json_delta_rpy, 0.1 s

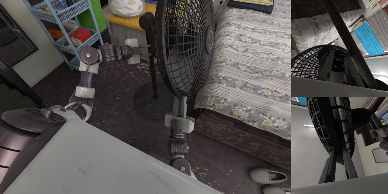R 420 21 713, 67 30 68, 8 88 -46, 20. L 627 233 722, 76 -62 -20, 52 39 77, 29. Camera 117 32 1108, 50 24 -83, 43 -90 0

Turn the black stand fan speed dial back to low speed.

{"right": {"grip": 0.42}, "left": {"grip": 0.42}}
